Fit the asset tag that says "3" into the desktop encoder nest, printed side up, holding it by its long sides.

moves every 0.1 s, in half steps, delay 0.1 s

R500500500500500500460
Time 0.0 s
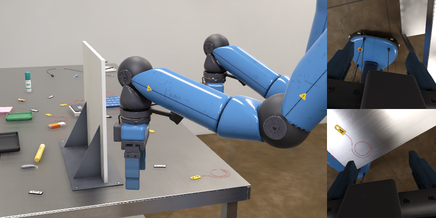C516 R543614584500600500508500600094e600580533 L490614485500600500508500600094e557566444

R485504497500500500460
R458510493500498500460
R433518491
R413524489500496500460
R403530487500496500460
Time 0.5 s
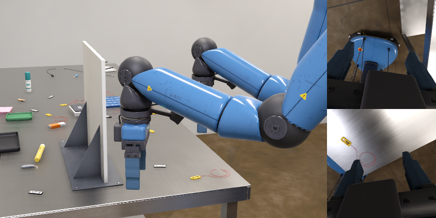C516 R529618582501600500506500600058e592578537 L490614485500600500508500600094e557566444

R405536486498496501500
R408544486500496503500
R413550487501496502500
R429552489501496502500
R451552494
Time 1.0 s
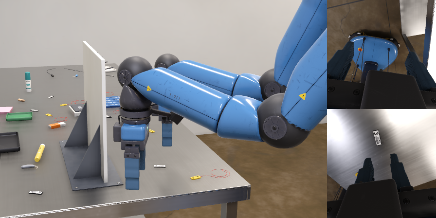C516 R505631578501600500502500600033e576573542 L490614486500600500508500600094e557566444

R473544496500498503500
R487532497
R497520500
R500510500
R500504500
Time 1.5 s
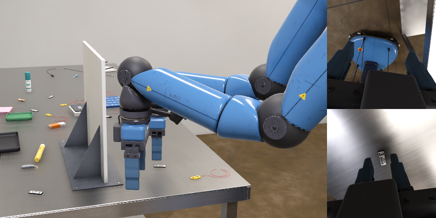C516 R501639578500600500501500600033e572572543 L490614486500600500508500600094e557566444

R500502500
hold
hold
R500502500500500500491
R500514500
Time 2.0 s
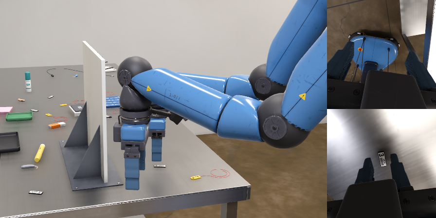C516 R501640578500600500501500600033e572572543 L490614485500600500508500600094e557566444

R500526500
R500528500
R500522500
R500512500
R502506499
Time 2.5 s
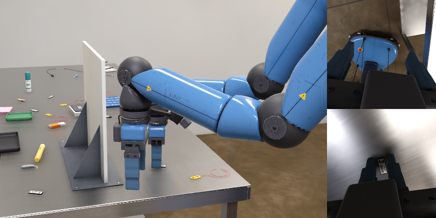C516 R501646578500600500501500600024e571571543 L490614486500600500508500600094e557566444

hold
hold
R500498500500500500476
hold
hold
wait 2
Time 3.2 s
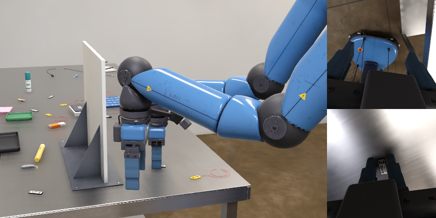C516 R501646578500600500501500600012e571571543 L490614486500600500508500600094e557566444

hold
hold
hold
R505480509500492500500
R511460519500484500500
R526452543498478501500
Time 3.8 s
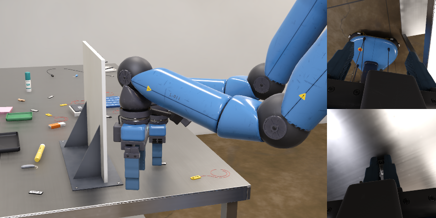C516 R502642580500600500495500600012e573571544 L490614485500600500508500600094e557566444

R539452569500474503500
R544462583500470503500
R548474588501468502500
R547480591501470502500
R547486591501470504500
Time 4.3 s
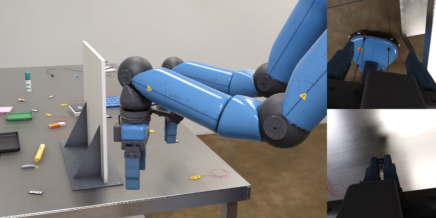C516 R514632602497600499468500595012e577571551 L490614486500600500508500600094e557566444

R549490590501468504500
R550490591503470503500
R550492591501470502500
R548496588501470502500
R540498576501474502500
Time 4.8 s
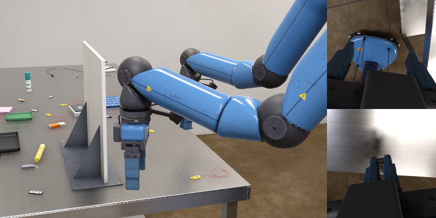C516 R527630628494600498441498581012e578566565 L490614485500600500508500600094e557566444

R532498560501480502500
R523498540501486502500
R516498528501490502500
R510498515
R504498505
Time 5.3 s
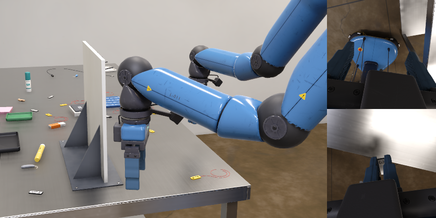C516 R533630639493600497432497573012e579562572 L490614486500600500508500600094e557566444

hold
hold
B498499501
B493495505
B485489511
B477484516
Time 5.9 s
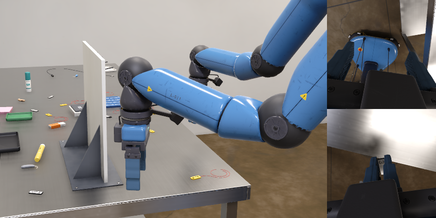C516 R533630639493600498431497572012e581562574 L491615485500600500507500600094e561566445

B471480520
B467477524
B464475526
B463474527
B464474527
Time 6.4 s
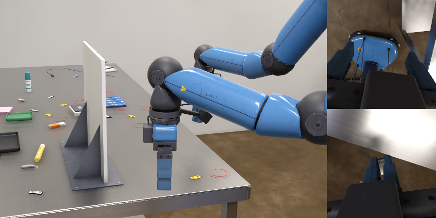C516 R538630642493600497425497566012e591562581 L510614485500600500499500600094e583566451

B466476525
B470479522
B475483518
B482488513
B490493507
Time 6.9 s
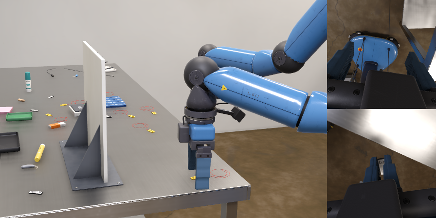C516 R541630645493600496420497559012e598562588 L527614487500600500490500600094e601566458

hold
B499499501
B499497502
B498494503
B497492504
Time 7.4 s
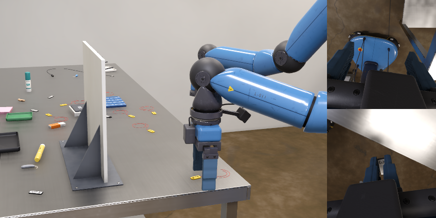C516 R540630645494600497419497558012e598562589 L527615486500600500489500599094e602566459

B495491505
B495489506
B495487508
B494485509
B493484510
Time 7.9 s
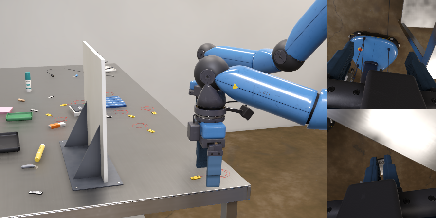C516 R539630649493600496417497556012e598562595 L530614490500600500486500599094e605566464

B492482511
B492480512
B491478513
B490476514
B489475514
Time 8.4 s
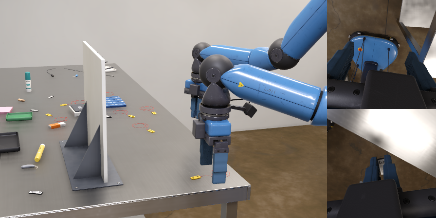C516 R535630654494600496415497553012e597562603 L534614495500600500482500598094e610566474

B489474515
B489472517
B488470518
B487468519
B487467519
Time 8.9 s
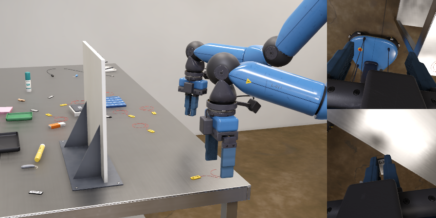C516 R530630662494600496412497547012e594562616 L539614503500600500476500597094e617566487

B486466520
B485465521
B485463521
B485462522
B485461523
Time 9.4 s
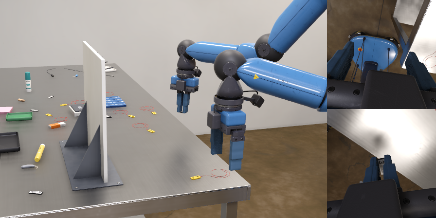C516 R522630672494600495408497540012e590562631 L544614514500600500468500595094e623566505

B484460523
B483459524
B483459525
B483458525
B483457525
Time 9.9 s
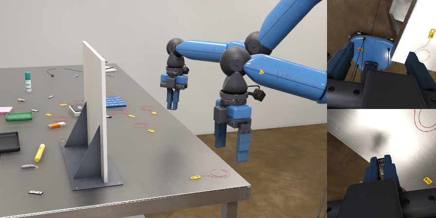C516 R513630682495600494405497531012e584562648 L549614527500600500459500591094e628566525

B483456526
B482455526
B482455526
B482454527
B482454527
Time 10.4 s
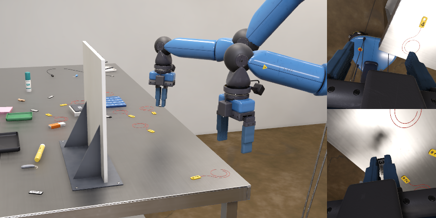C516 R501630692495600494402497521012e575562665 L553614542500600500450500587094e632566548

B481454527
B481454527
B482454527
B482454527
B482454527
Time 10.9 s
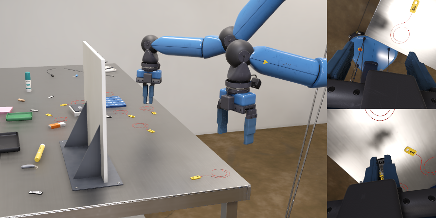C516 R488630701496600494401497511012e565562682 L555614557500600500441500581094e634566572

B481454527
B481454527
B482455527
B482455526
B482455526
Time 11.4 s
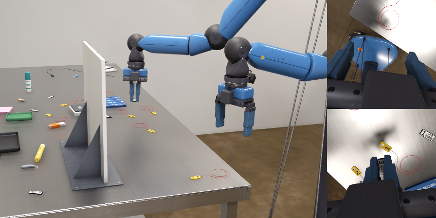C516 R474630709497600493400497500012e553562698 L556614572500600500433500574094e633566595

B482456526
B483457525
B483457525
B483458525
B484459524
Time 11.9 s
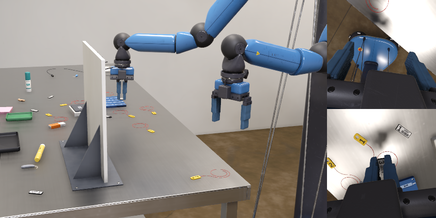C516 R460630714498600493401497490012e540562712 L556614587500600500426500567094e629566617

B484460523
B484461523
B484462522
B485463522
B486465521
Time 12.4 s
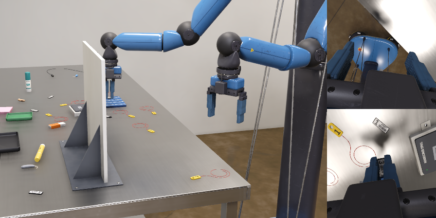C516 R448630719498600493402497481012e527562723 L554614600500600500420500560094e625566637

B486466520
B487467519
B487468519
B488470518
B488472517
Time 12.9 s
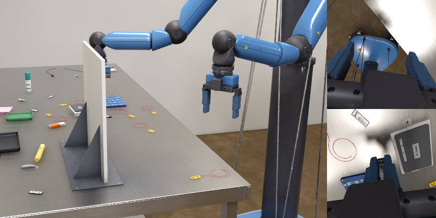C516 R436630721499600493404497474012e515562731 L551614611500600500416500554094e619566652

B489473516
B489474515
B490476514
B491478513
B492480512
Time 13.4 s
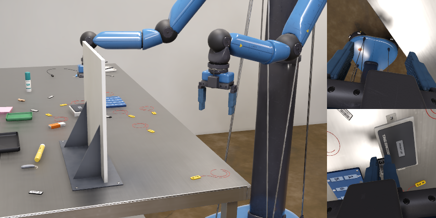C516 R428630722499600492405497468012e506562737 L549614620500600500413500549094e615566664

B492482511
B493483510
B494485508
B495487507
B495489507
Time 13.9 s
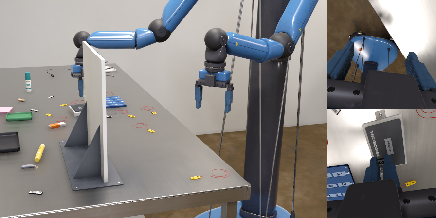C516 R422630723499600492406497465012e500562740 L547614625500600500411500546094e611566672

B496490506
B497492504
B498495503
B498497502
hold
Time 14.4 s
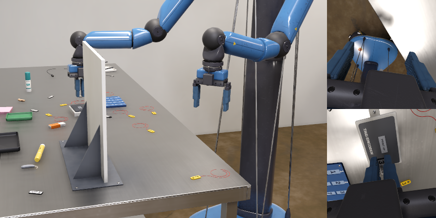C516 R419630723500600492407497463012e498562742 L546614628500600500410500544094e609566675

hold
hold
hold
hold
R500512484500498500500
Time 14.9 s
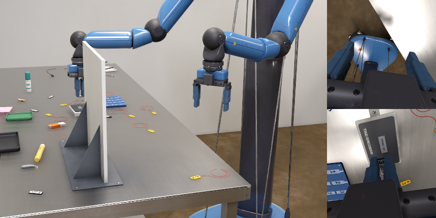C516 R419630723500600492407497463012e498562742 L546614628500600500410500544094e609566675

R500522469
R500520469500498500500
R498514476498498501500
R500510484498498501500
R499506493
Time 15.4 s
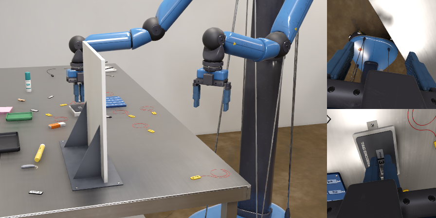C516 R419635717500600492408497461012e496560739 L546614628500600500410500544094e609566675

hold
hold
hold
hold
R506508501
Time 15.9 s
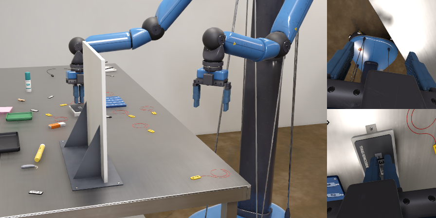C516 R419635716500600492408496461012e495560739 L546614628500600500410500544094e609566675

R510516499
R507518499
R503514500
R500508500
R501506502
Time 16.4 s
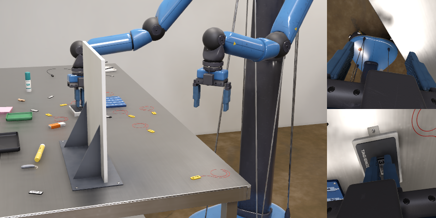C516 R420639716500600492408496461012e496560738 L546614628500600500410500544094e609566675

R503502503503500500500
R504502505
R501502504506500498500
R501502504509500498500
R501502502510500499500
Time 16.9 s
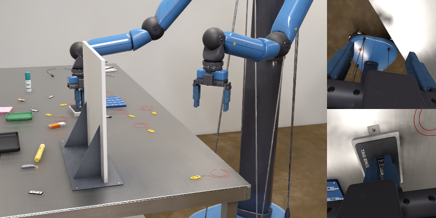C516 R420640717500600496408499461012e495559737 L546614627500600500410500544094e609566675

R501502502508500501500
hold
hold
R500500500500500500510
R502498499500500500514
hold
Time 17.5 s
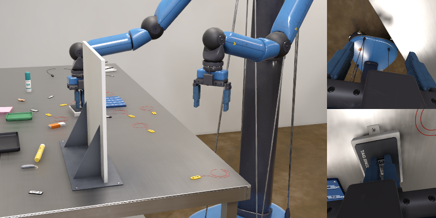C516 R420640717499600500408499461012e495559736 L546614628500600500410500544094e609566675

hold
hold
R500498500
hold
R500494500
R501476502
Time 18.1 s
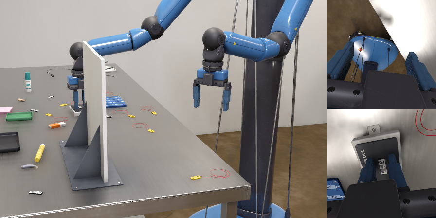C516 R420640717500600500408500461026e495559736 L546614628500600500410500544094e609566675

R501454502500500500524
R500428500
R500414500
R502424499
R502444499
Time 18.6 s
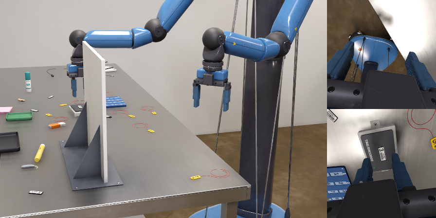C516 R420623717499600500408499461050e498562737 L546614628500600500410500544094e609566675

R500470500
hold
hold
hold
hold
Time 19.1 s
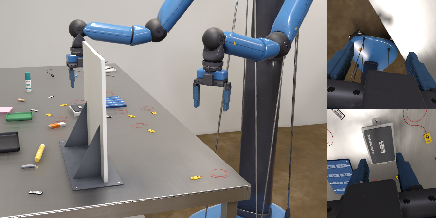C516 R420618717500600500408500461050e498562737 L546614628500600500410500544094e609566675

hold
hold
hold
hold
hold
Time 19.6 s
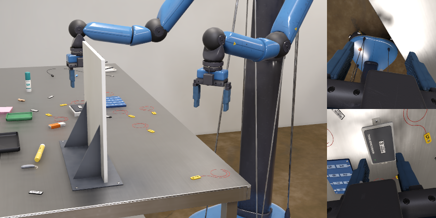C516 R420618717500600500408500461050e498562737 L546614628500600500410500544094e609566675

hold
hold
hold
hold
hold
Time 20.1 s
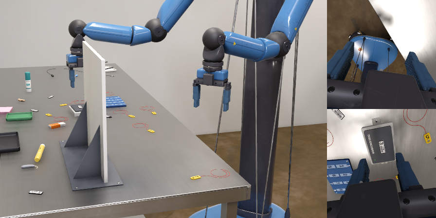C516 R420618717500600500408500461050e498562737 L546614628500600500410500544094e609566675

done
